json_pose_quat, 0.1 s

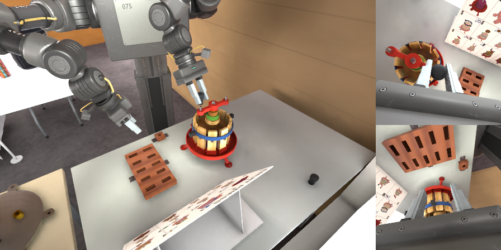R 458 -113 223, -11 41 -91, -97 -26 0, 50. L 456 132 287, 46 27 -85, 50 -87 0, 26. Base. Camera 1011 -44 669, -74 16 -65, 24 97 -3
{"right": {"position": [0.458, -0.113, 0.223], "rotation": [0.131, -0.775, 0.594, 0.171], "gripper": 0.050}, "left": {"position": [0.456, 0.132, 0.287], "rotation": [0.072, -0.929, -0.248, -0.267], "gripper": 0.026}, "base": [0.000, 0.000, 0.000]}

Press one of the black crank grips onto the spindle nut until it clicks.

{"right": {"position": [0.458, -0.112, 0.223]}, "left": {"position": [0.457, 0.132, 0.279], "gripper": 0.000}}
